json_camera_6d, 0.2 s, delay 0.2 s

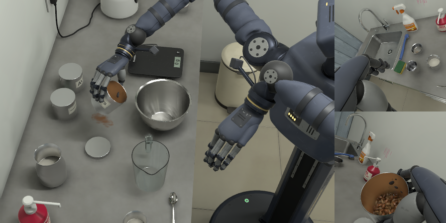R -187 -50 1578, -16 94 31, -58 16 -80, 76, tips 14 2 124, 21 93 125, 4 93 125, -13 90 121, -27 90 109. L 144 88 1184, -4 63 77, 76 -48 44, 96, tips 15 12 123, 21 -106 124, 4 -106 125, -13 -107 122, -28 -104 102. Camera 1410, 4 -63 -77
{"right": {"position": [-0.187, -0.050, 1.578], "rotation": [0.796, 0.310, -0.520, -0.583, 0.161, -0.796], "gripper": 0.076, "thumb": [0.014, 0.002, 0.124], "index": [0.021, 0.093, 0.125], "middle": [0.004, 0.093, 0.125], "ring": [-0.013, 0.090, 0.121], "little": [-0.027, 0.090, 0.109]}, "left": {"position": [0.144, 0.088, 1.184], "rotation": [-0.646, -0.607, 0.464, 0.763, -0.479, 0.435], "gripper": 0.096, "thumb": [0.015, 0.012, 0.123], "index": [0.021, -0.106, 0.124], "middle": [0.004, -0.106, 0.125], "ring": [-0.013, -0.107, 0.122], "little": [-0.028, -0.104, 0.102]}}

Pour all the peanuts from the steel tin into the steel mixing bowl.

{"right": {"position": [-0.145, -0.057, 1.584], "rotation": [0.939, 0.202, -0.277, -0.324, 0.256, -0.911], "gripper": 0.062, "thumb": [0.016, 0.047, 0.117], "index": [0.020, 0.069, 0.125], "middle": [0.004, 0.080, 0.124], "ring": [-0.013, 0.084, 0.122], "little": [-0.027, 0.090, 0.109]}, "left": {"position": [0.144, 0.088, 1.184], "rotation": [-0.646, -0.607, 0.463, 0.762, -0.478, 0.436], "gripper": 0.096, "thumb": [0.015, 0.012, 0.123], "index": [0.021, -0.106, 0.124], "middle": [0.004, -0.106, 0.125], "ring": [-0.013, -0.107, 0.122], "little": [-0.028, -0.104, 0.102]}}
